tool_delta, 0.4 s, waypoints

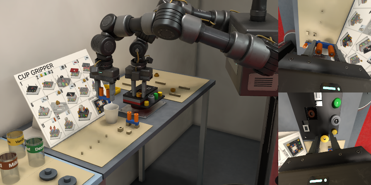R -2 633 1525, 0 100 -1, 94 0 -35, 33. L -134 578 1369, 0 100 0, -85 0 52, 55. Base. Camera 728, 0 38 92, 100 0 0

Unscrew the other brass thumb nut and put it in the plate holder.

R500499500501500608500 L500500500500500500494 B500500500
